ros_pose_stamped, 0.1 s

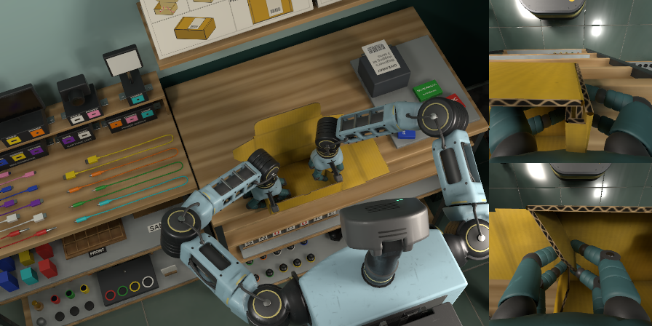R 473 -68 842, 1 1 -100, -1 100 1, 0, tips 17 -6 129, 19 7 130, -19 2 128, -19 -11 130. L 460 116 814, 0 -1 -100, 1 100 -1, 13, tips 19 16 107, 19 -13 105, -19 -13 106, -19 16 107. Base. Camera -290 302 2504, 46 -9 -88, -32 -94 -8
right_pose: {position: {x: 0.4732, y: -0.0678, z: 0.8416}, orientation: {x: -0.007, y: 1.000, z: 0.003, w: 0.003}}
right_gripper: {position: 0.0000}
right_thumb: {thumb_x: 0.0172, thumb_y: -0.0060, thumb_z: 0.1291}
right_index: {index_x: 0.0186, index_y: 0.0065, index_z: 0.1296}
right_middle: {middle_x: -0.0186, middle_y: 0.0017, middle_z: 0.1279}
right_ring: {ring_x: -0.0186, ring_y: -0.0113, ring_z: 0.1303}
left_pose: {position: {x: 0.4598, y: 0.1156, z: 0.8141}, orientation: {x: 0.006, y: 1.000, z: -0.003, w: 0.001}}
left_gripper: {position: 0.0128}
left_thumb: {thumb_x: 0.0186, thumb_y: 0.0161, thumb_z: 0.1069}
left_index: {index_x: 0.0186, index_y: -0.0129, index_z: 0.1052}
left_middle: {middle_x: -0.0186, middle_y: -0.0135, middle_z: 0.1057}
left_ring: {ring_x: -0.0186, ring_y: 0.0157, ring_z: 0.1070}
base: {forward: 0.0000, left: 0.0000, turn_left: 0.000}

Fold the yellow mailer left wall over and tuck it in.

right_pose: {position: {x: 0.4738, y: -0.0735, z: 0.8417}, orientation: {x: -0.004, y: 1.000, z: 0.000, w: -0.001}}
right_thumb: {thumb_x: 0.0177, thumb_y: 0.0060, thumb_z: 0.1226}
right_index: {index_x: 0.0186, index_y: -0.0125, index_z: 0.1171}
right_middle: {middle_x: -0.0186, middle_y: -0.0138, middle_z: 0.1174}
right_ring: {ring_x: -0.0186, ring_y: 0.0067, ring_z: 0.1203}
left_pose: {position: {x: 0.4591, y: 0.1164, z: 0.8036}, orientation: {x: 0.006, y: 1.000, z: -0.001, w: -0.003}}
left_gripper: {position: 0.0092}
left_thumb: {thumb_x: 0.0185, thumb_y: 0.0131, thumb_z: 0.1089}
left_index: {index_x: 0.0186, index_y: -0.0119, index_z: 0.1092}
left_middle: {middle_x: -0.0186, middle_y: -0.0115, middle_z: 0.1086}
left_ring: {ring_x: -0.0186, ring_y: 0.0126, ring_z: 0.1089}
base: {forward: 0.0001, left: 0.0001, turn_left: 0.000}
